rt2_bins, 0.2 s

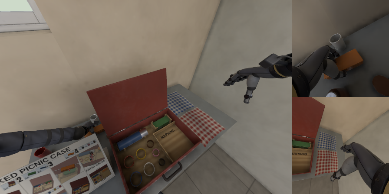R 449 -414 469, 0 0 -100, 100 0 0, 96, tips 15 -12 123, 21 106 124, 4 106 125, -13 107 122, -28 104 102. L 551 378 27, 12 -17 -98, -87 -50 -3, 32, tips 15 -14 124, 14 -79 125, 6 -43 70, -10 -40 62, -21 -39 56. Base. Head -3 42. Camera 134 -4 734, 75 -4 -67, -5 -100 0

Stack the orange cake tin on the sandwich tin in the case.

0 128 128 128 128 128 128 0 128 128 128 128 128 128 128 128 128 128 128 128 128 128 128 128 128 128 128 128 128 208 128 128 128 128 128 128 128 128 126 128 128 126 128 128 127 128 128 128 128 128
